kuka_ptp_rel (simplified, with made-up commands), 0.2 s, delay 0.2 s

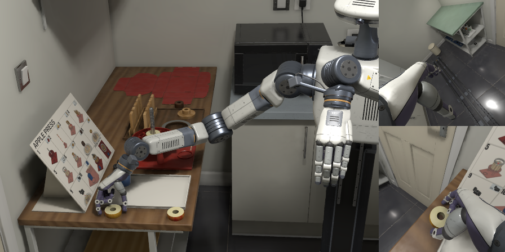R joints -8 47 38 69 48 -51 29, 420 -755 20, 38 19 -91, 45 -89 0, 46, tips 15 5 124, 16 88 125, 6 44 74, -10 40 66, -21 39 59. L joints 102 1 -69 68 59 -98 61, 621 -71 417, 0 0 -100, -100 0 0, 96, tips 15 12 123, 21 -106 124, 4 -106 125, -13 -107 122, -28 -104 102. Torso joints 720. Base. Camera 1675 -29 1059, -84 -29 -46, -31 95 -4

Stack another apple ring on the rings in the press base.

R: GRIP(38.4)
